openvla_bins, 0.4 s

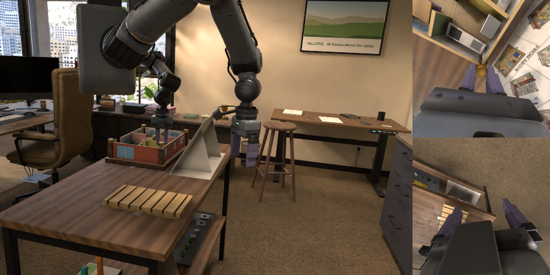R 111 61 981, -5 97 25, 36 25 -90, 94. L -208 21 1501, -5 97 25, 100 3 8, 26. Base. Camera 544, 5 -97 -25

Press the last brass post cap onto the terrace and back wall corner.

128 128 128 128 128 128 255 128 134 130 128 128 128 1 128 128 128
